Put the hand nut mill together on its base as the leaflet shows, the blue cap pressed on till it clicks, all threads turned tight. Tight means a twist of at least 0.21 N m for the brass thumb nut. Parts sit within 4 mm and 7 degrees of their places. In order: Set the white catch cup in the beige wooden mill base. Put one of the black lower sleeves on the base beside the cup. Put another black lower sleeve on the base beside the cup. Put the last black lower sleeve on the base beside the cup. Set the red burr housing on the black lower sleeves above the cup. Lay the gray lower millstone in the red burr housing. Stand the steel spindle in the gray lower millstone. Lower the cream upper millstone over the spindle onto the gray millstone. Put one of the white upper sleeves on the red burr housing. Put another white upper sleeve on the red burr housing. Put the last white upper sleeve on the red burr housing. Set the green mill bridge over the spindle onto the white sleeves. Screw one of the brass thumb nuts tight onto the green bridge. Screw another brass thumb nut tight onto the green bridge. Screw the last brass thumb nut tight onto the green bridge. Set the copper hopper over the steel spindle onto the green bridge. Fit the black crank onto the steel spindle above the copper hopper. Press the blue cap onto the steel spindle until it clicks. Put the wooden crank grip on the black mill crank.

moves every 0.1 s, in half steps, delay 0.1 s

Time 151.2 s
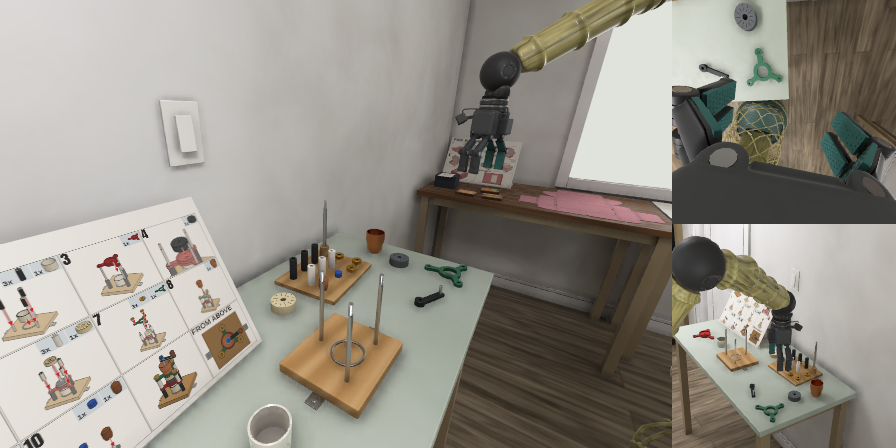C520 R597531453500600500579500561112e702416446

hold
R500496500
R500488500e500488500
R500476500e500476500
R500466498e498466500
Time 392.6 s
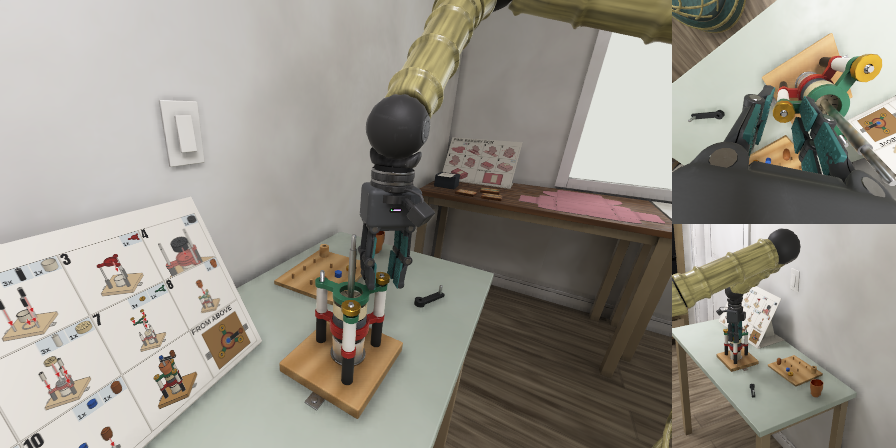C520 R523560366499600500404499473035e580431444

R500498498500396502500
R502500500502398500500e503516512
R502500500502398500500
R500500498500396502500e503514510
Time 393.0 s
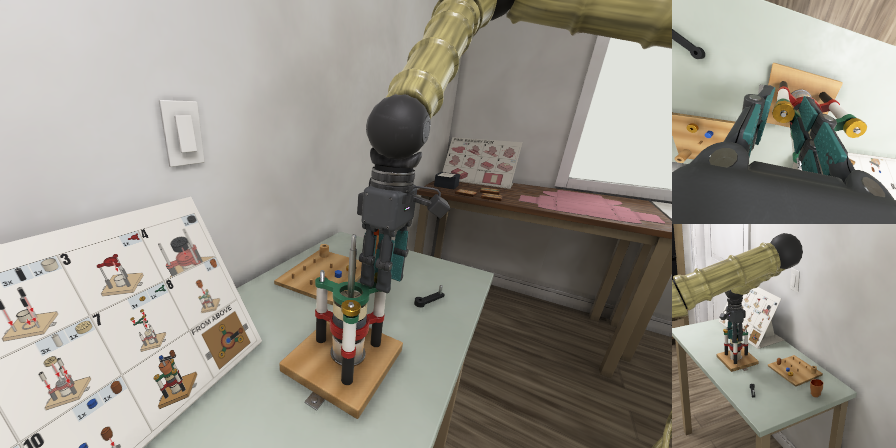C520 R523559365499600500451500413035e581434447

R500498498500398502500e503514510
R500500500502402500500e503514510
R500500500502412500500
R500500500500428500485
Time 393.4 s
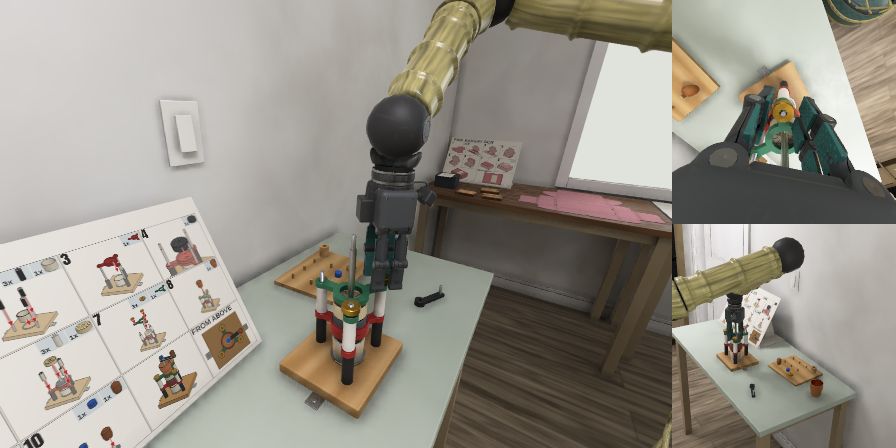C520 R523559365499600500525500403035e581437449

R500498500500482500500e503504506
R502500498500542500500
R502500498498578500500e500490496
R502500498498594500500e500492496
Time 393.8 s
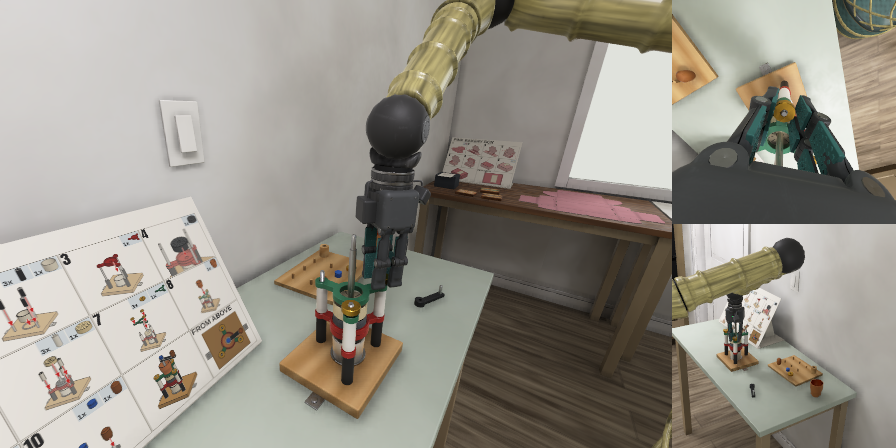C520 R523559366499600500524500403025e581437449

R502500498500600498494
R502500498498602498500e497488490
R502500498498604500500e497490490
R500500498500604500500e497488490
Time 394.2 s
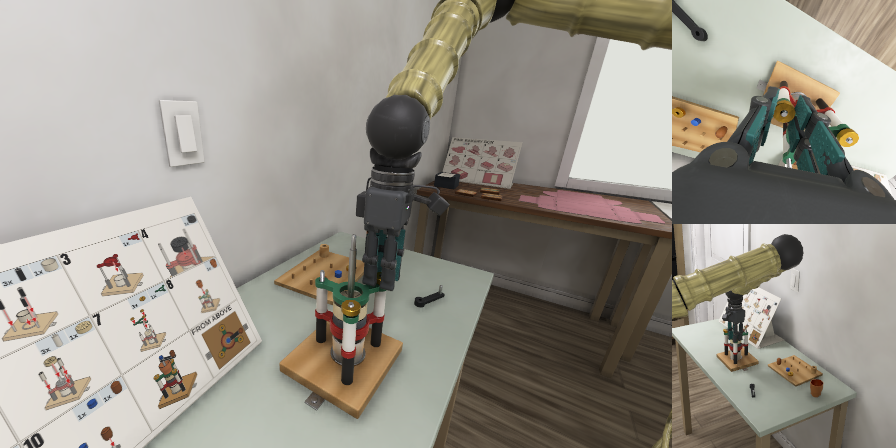C520 R523559366499600500450499413025e581435447

R500500498500604500500
R500500498498604500500e497484488
R500498498498604500500
R500498498498604498500e497486488
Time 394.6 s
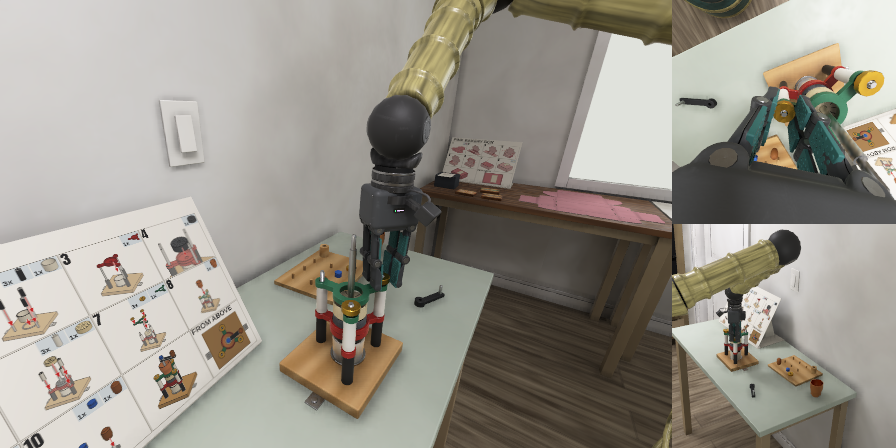C520 R523560366499600500403499475024e580431445

R500498498500604498500e497486488
R502498498500602500500
R502498498500602500500e496480482
R502498496498604498500
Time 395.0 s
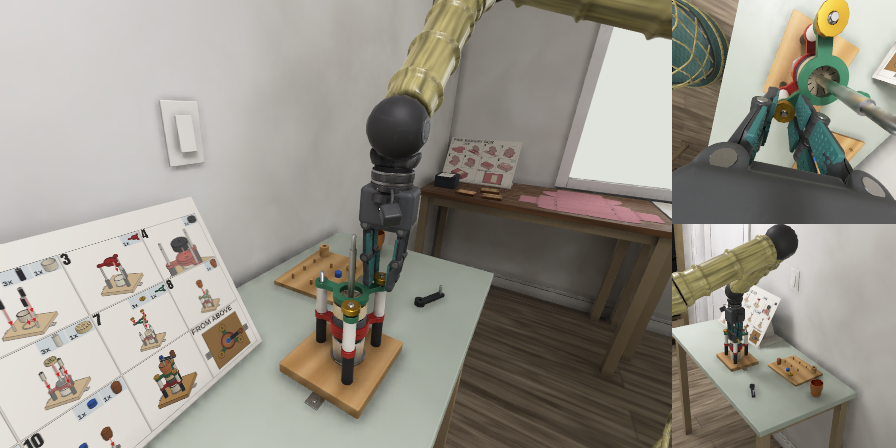C520 R523560366499600500414499550024e579427441

R502498496498604498500e494480481
R502498496498604498500
R502498496500604498500e495476476
R502498496500604498500
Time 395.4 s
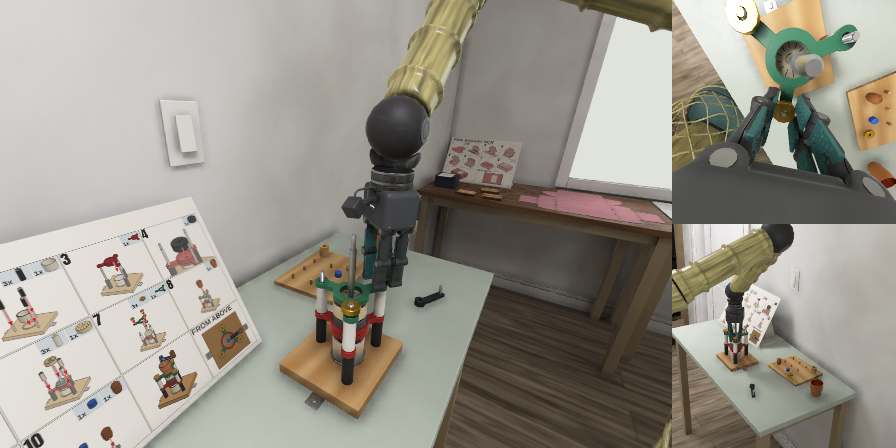C520 R523560366499600500476500597024e578422437

R502498496498602500500e495476472
R502498496498602500500
R502498496498592500500e495474470
R502498496500576500511
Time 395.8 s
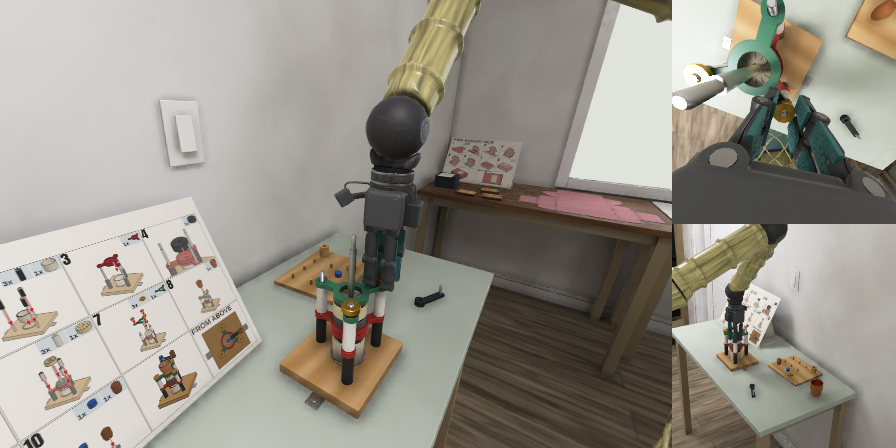C520 R523560366499600500550501586024e577416430

R502498496500526500500
R502498496500466500500e504516518
R500500500500448500500
R498500504500456500500
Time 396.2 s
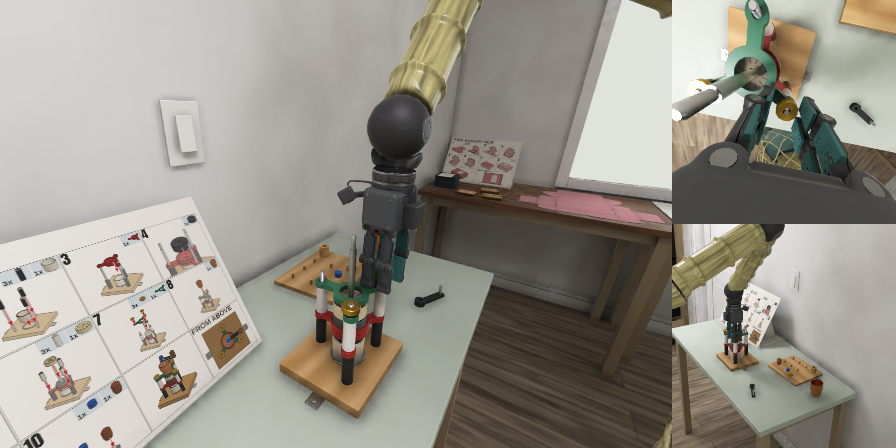C520 R523559365499600500554500584035e577415428

R500498500500464500500
R502498496500466500500e502514516
R502500498500466500500
R500502502500464500500
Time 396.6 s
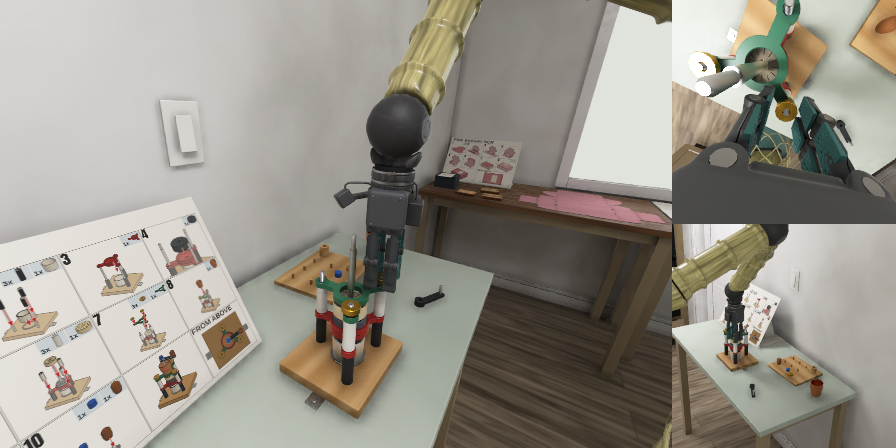C520 R523559365499600500529501596035e578417432

R500502502502442500500e502518518
R500498498502414500500
R500498498500400500500e505526526
R500500500500398502500e507528527
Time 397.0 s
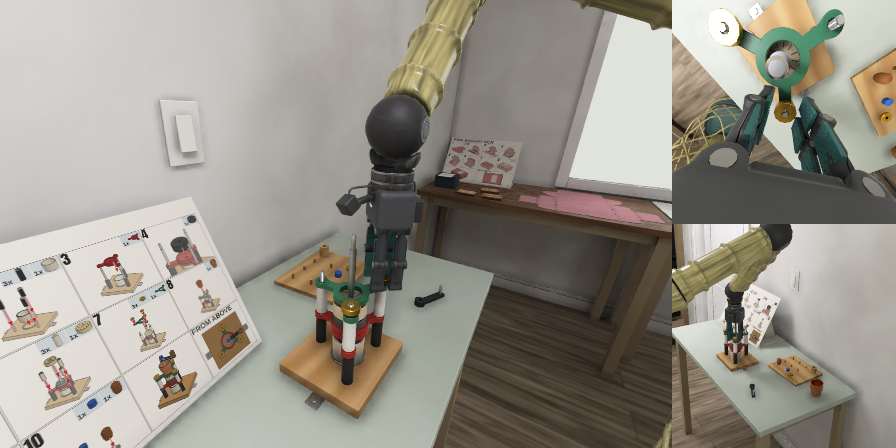C520 R523559365500600500477500597035e578421436

R500500500500398502500
R500498500502396500500e504522520
R500500498502396500500
R502500498500398500500e504522518
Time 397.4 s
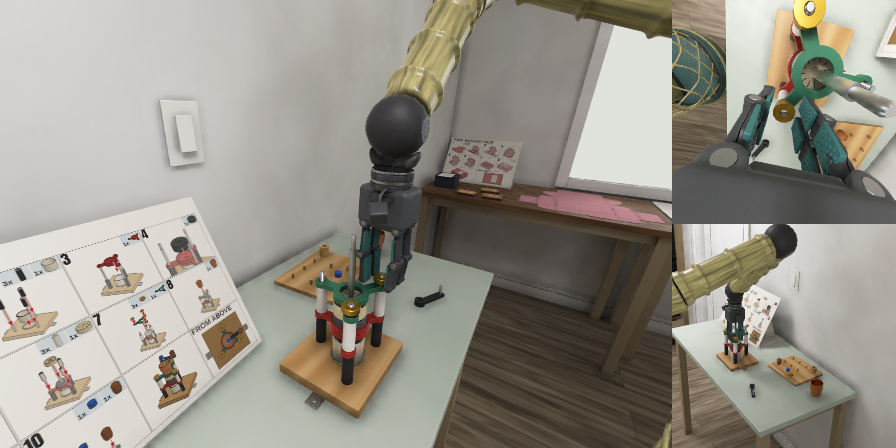C520 R523559366500600500415499552035e579426441

R500498500500398502500
R500500502500396502500e506520517
R502500500502396500500
R500500498502396500500e504518516
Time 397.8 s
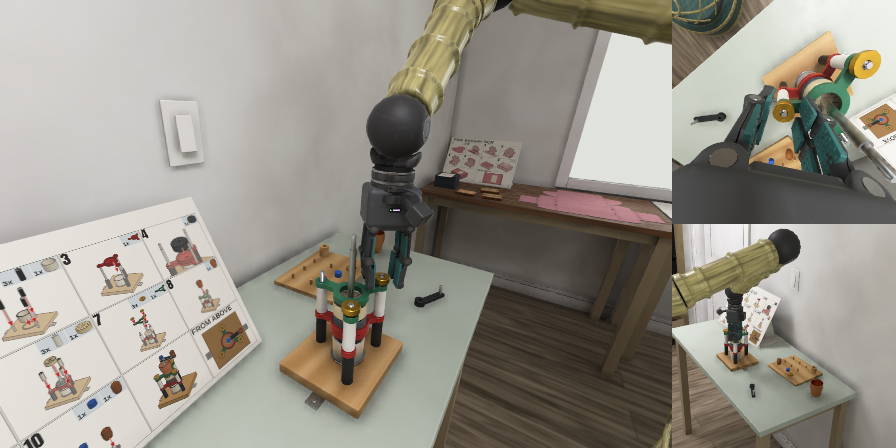C520 R523560366499600500403499477035e580431444

R498498498500396502500
R500500500500398502500e503518512
R502500500500398500500
R502500500502400500500e503514510
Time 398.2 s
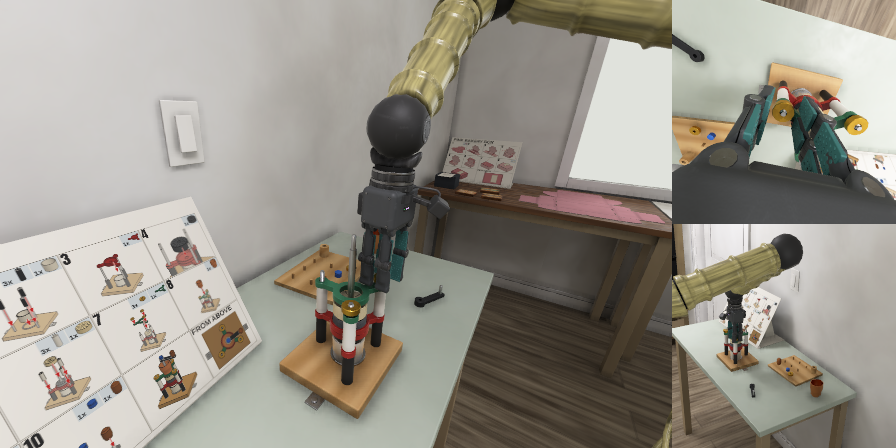C520 R523559365499600500448499415035e581434447

R500500498502402502500
R500500498500402500500e503514510
R500498500500408500500
R500500500500420500500e503510508
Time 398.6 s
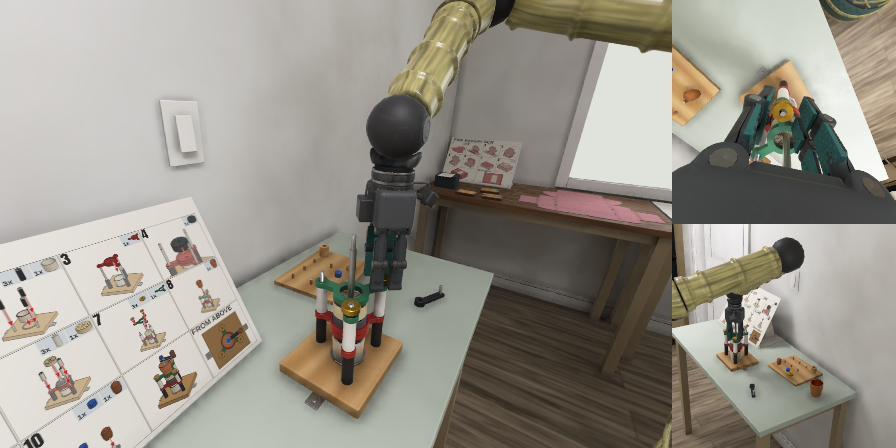C520 R523559365499600499520500402035e581437449

R500500498500446500500
R502500498500476500500
hold
R500498500
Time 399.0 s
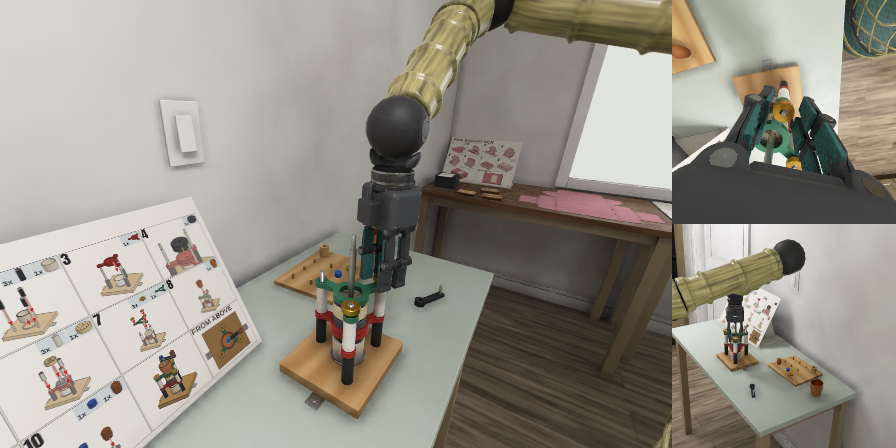C520 R523560365499600499551500414035e581438450

R500498500500502500485
R500500500500520500500
R500500498500550500500e498496496
R502500498500576500500
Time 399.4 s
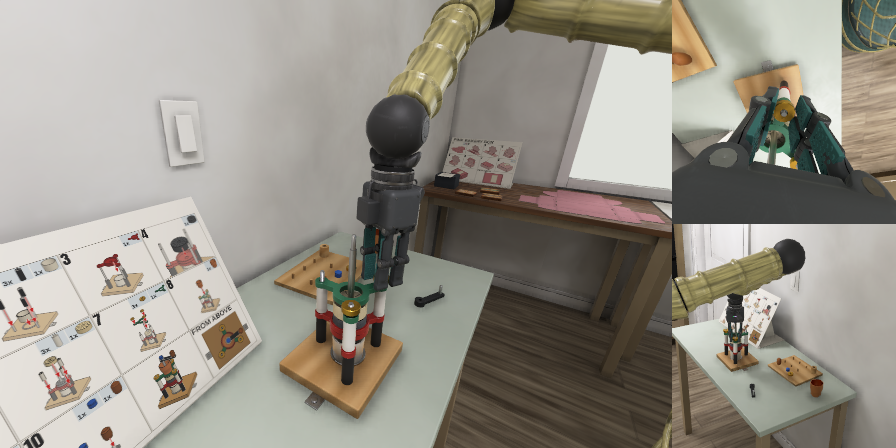C520 R523559366499600499541500409025e582438450

R500500498500482500500e500500500
hold
hold
hold
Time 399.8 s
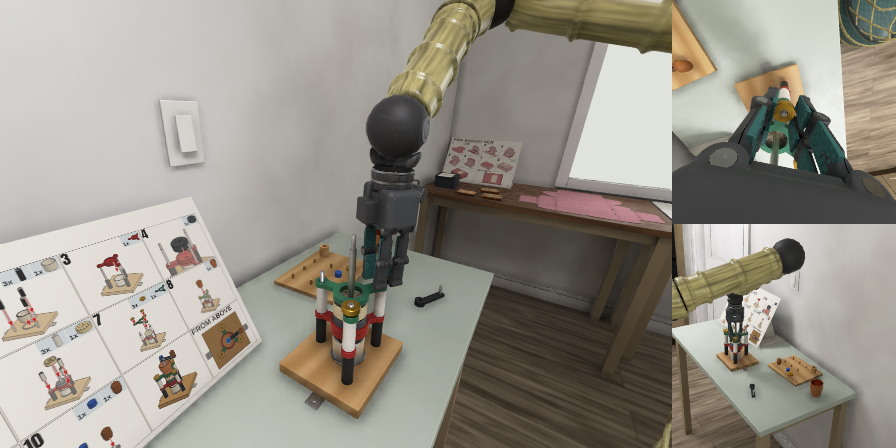C520 R523559366499600499542500409024e581438449

hold
R500498498500500500504
R500498498500502500500
R500498498500506500500
R500498498500508500500
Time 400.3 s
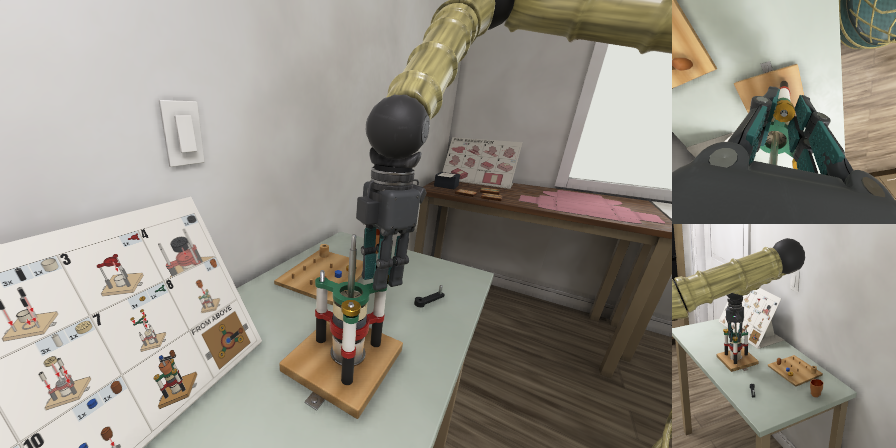C520 R523559366499600499542500409024e581438449

R500498498500508500500
R500498498500508500500
hold
hold
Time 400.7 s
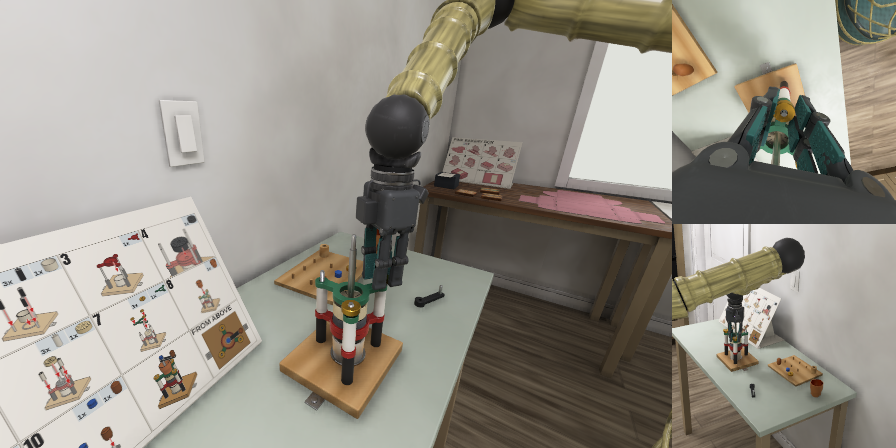C520 R523559366499600500537500407024e581437449

R500498498498512500500
R500498498498524500500
R500500498500528500500e500500500
R500500498500524500500
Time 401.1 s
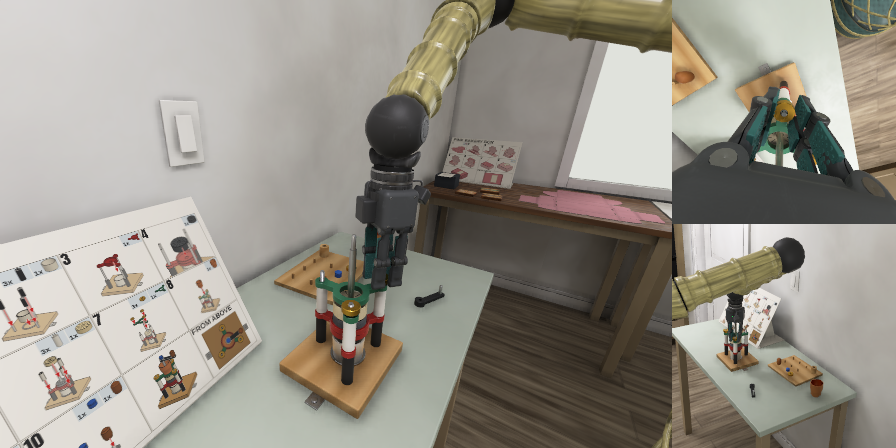C520 R523559366499600499528499404024e581437449

R500500498500516500500
hold
R500500498500502502504
hold
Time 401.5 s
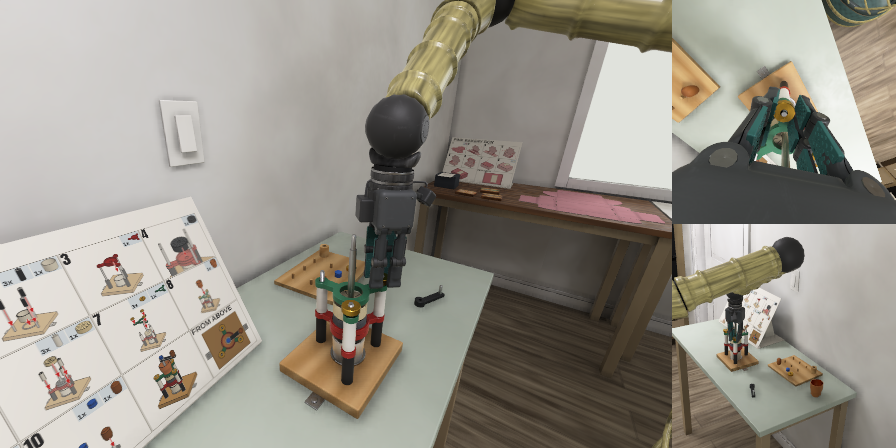C520 R523559366499600500516500401023e581437449

R500500498500500500500
hold
hold
R500500498500510500500
R500500498500522500500
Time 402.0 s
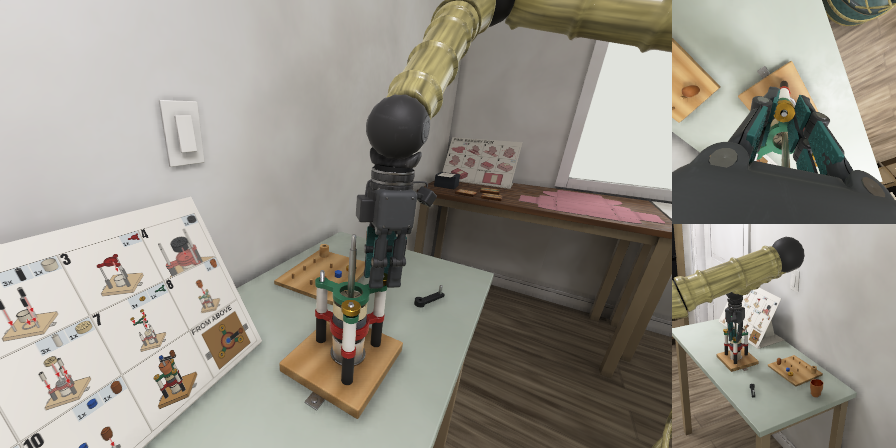C520 R523559366499600500515500401023e581436449

R500500498498528500500
R500498498498526500500e502502504
R500498498500516500500
hold
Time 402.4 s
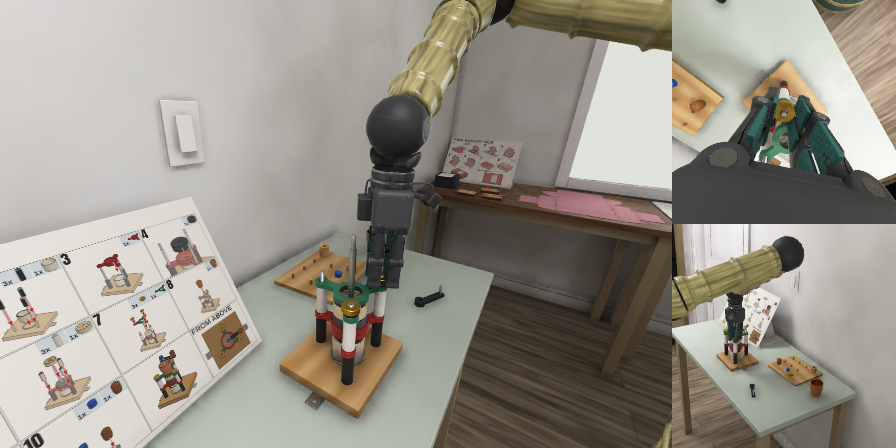C520 R523559366499600499498499400023e581436448

hold
R500498498500510500500
R500498498500518500500
R500498498500520500500
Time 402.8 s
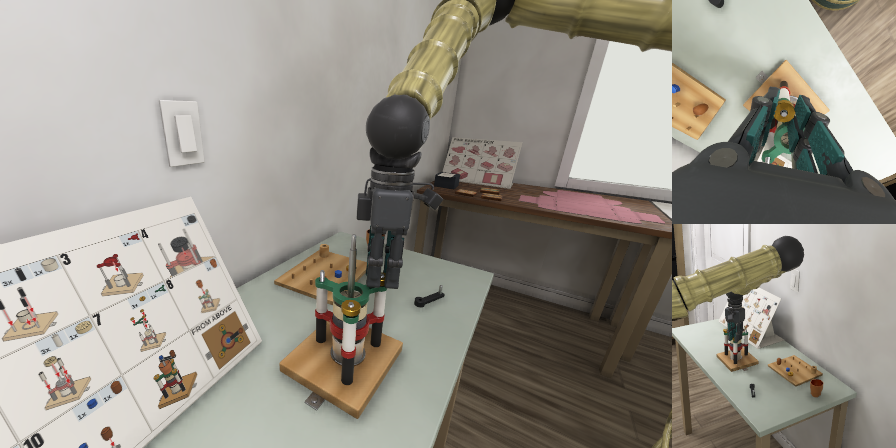C520 R523559366499600500493500400023e581436448

R500498498500518500500
R500498498498512500500
hold
hold
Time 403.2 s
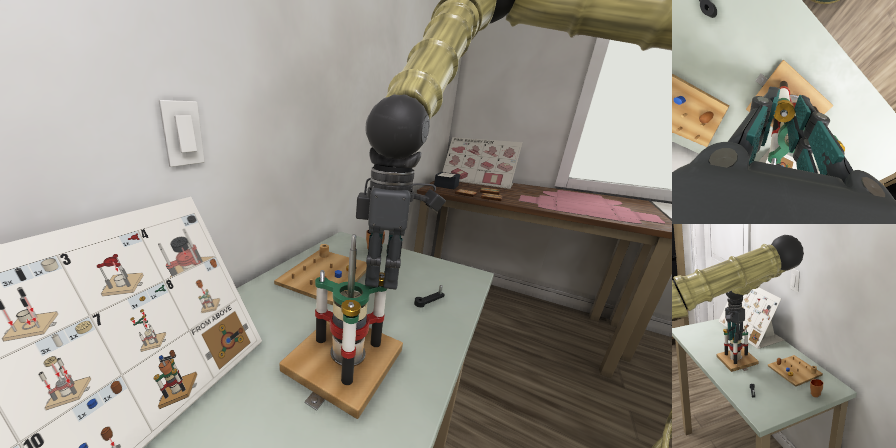C520 R523559366499600499483499401023e581435448

R500500498500506500500
R500500498500510500500
R500500498500510500500
R500500498500510500500
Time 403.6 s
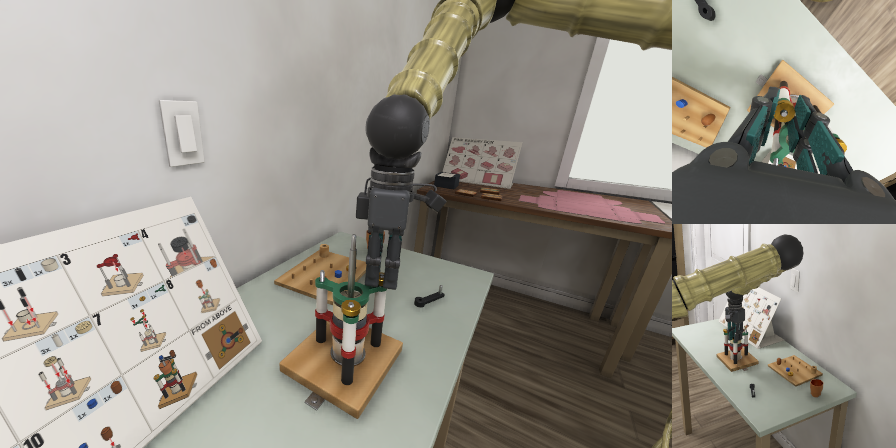C520 R523559366499600500479499402023e581435447

Re503504506
hold
hold
R500498498500506500500
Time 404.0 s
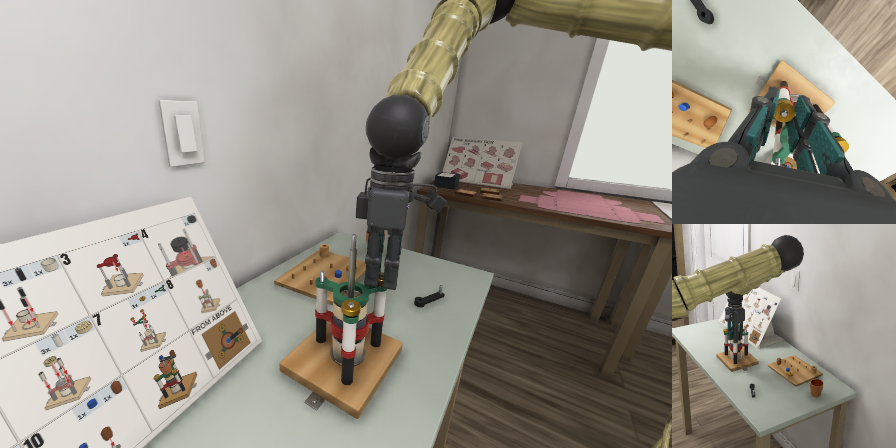C520 R523559366499600500476500403023e581435448

R500498498500508500500
R500500498500510500500
R500500498498510500500
hold
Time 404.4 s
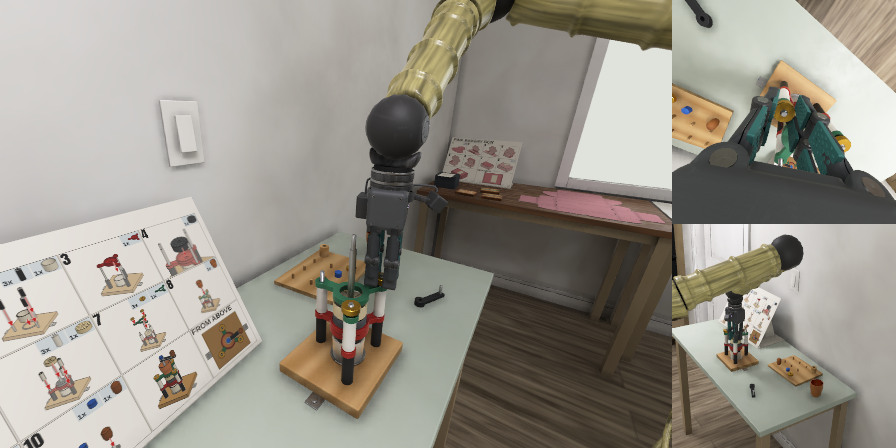C520 R523559366499600500472500404023e581435447

hold
R500498498500504502512
hold
hold
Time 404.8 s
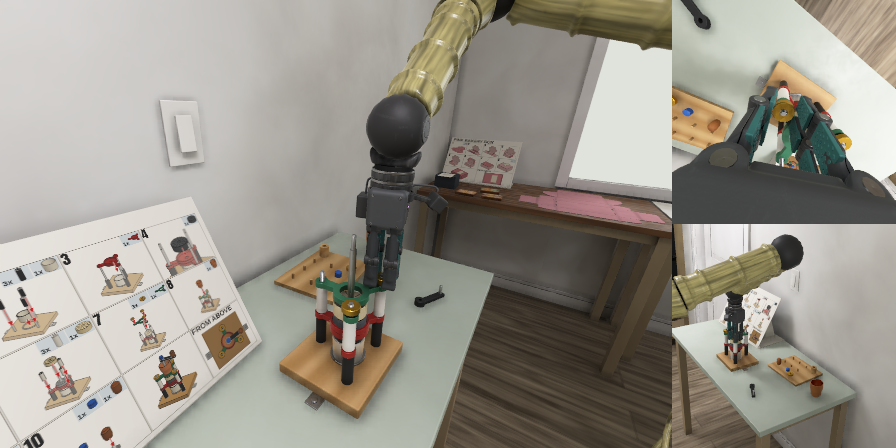C520 R523559365499600500470499405035e581435447

hold
R502492500
R502474500
R500460502
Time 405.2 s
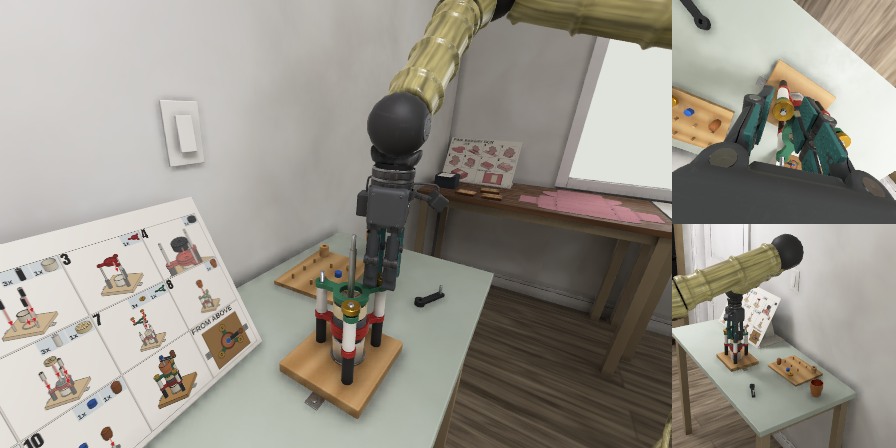C520 R523558366498600499469499405036e581434448

R500458504e515486510
R499470514500502498500e518494516
R497490530500510498500e518500520
R493506551500524500500e523506528
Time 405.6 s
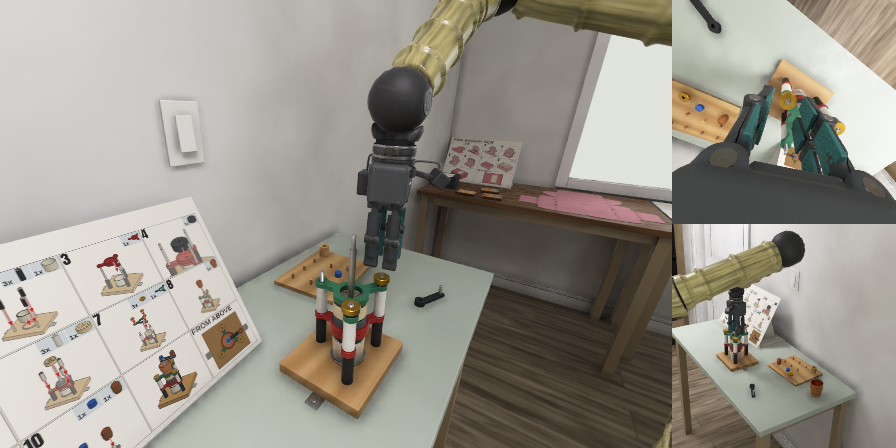C520 R523551368499600499468499405036e585431450

R492518571500542500500e528512533
R491528581500556500500e528514533
R491530581500566500500e525512529
R492528577502572500503e523510526
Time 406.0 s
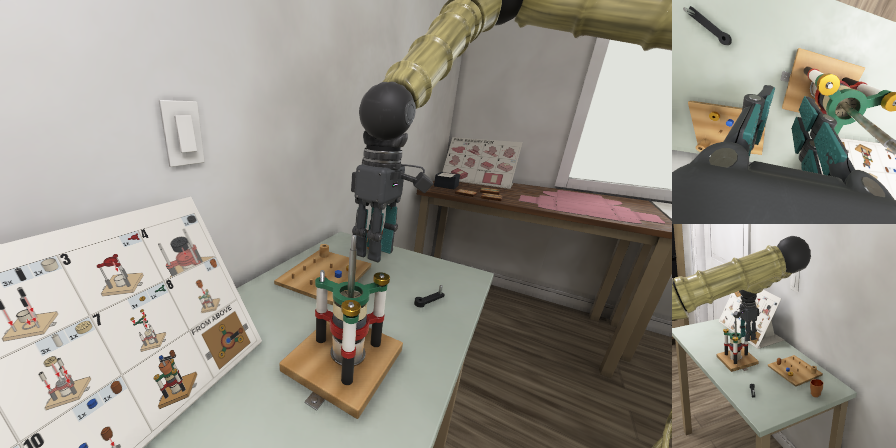C520 R521555384499600499437499422036e590433457

R492526571502574500500e521512524
R493526567500572500500e518512520
R493526567500572500500e518510518
R493524565500572500500e516510516
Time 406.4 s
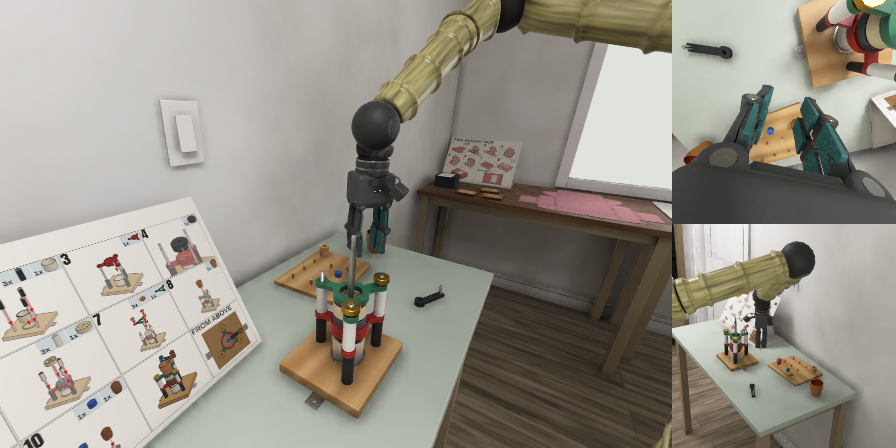C520 R519561400499600500405499468039e595436463

R493524565500572500500e514510515
R491526567502572500500e514512515
R493528571502572500500e512518515
R492532575500572500500
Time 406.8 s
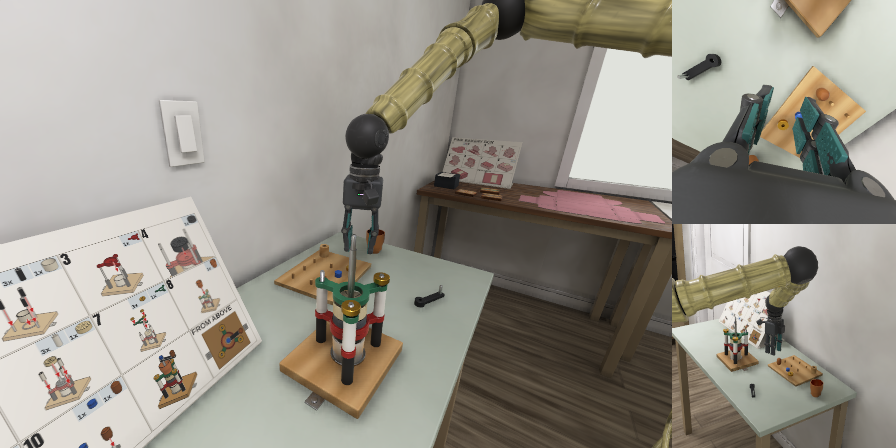C520 R517567415500600501403500522039e599439466

R492540579500568500500
R493546571500556500500
R494546557500540500500e499526506
R496544537500524500500e494526503
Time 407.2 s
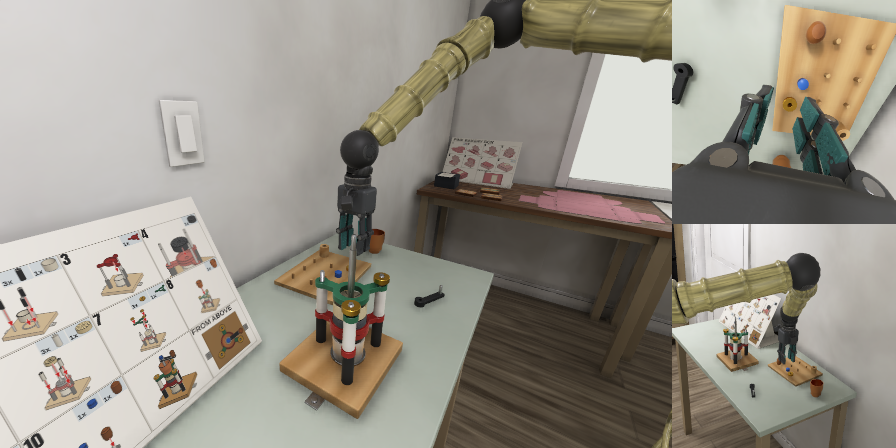C520 R515577431500600500423500564039e600443469

R498538516502510500500e490520497
R498524504
hold
hold
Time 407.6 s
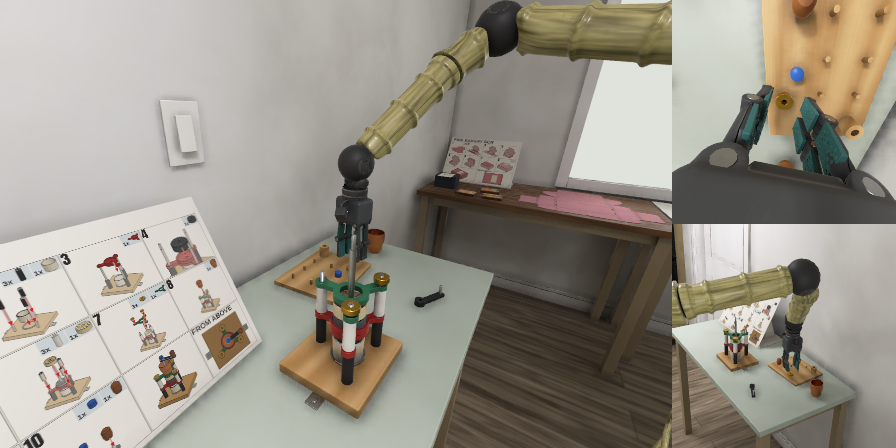C520 R514584435501600500429500570039e599448469

hold
hold
R500520500
R502538502500498502500
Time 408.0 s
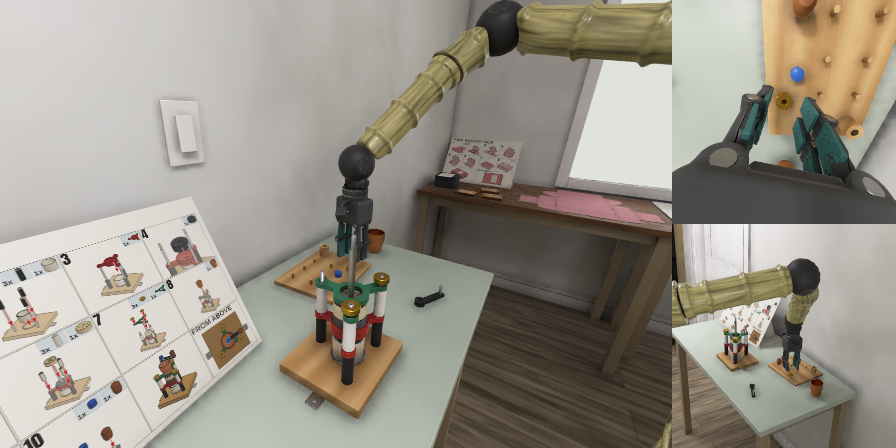C520 R514584435500600501428500570039e598448469

R502544502
R500536500
R500520498e496518500
R502506498e502510504
